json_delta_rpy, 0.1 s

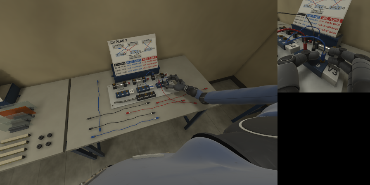R 745 -477 54, 86 48 -18, 50 -86 11, 24, tips 0 -24 159, 15 23 160, -15 23 160. Base. Head -16 53. Camera 125 -31 830, 57 -16 -80, -28 -96 -1

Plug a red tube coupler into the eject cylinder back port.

{"arm": {"position": {"x": -8.3, "y": -4.6, "z": 1.5}}}
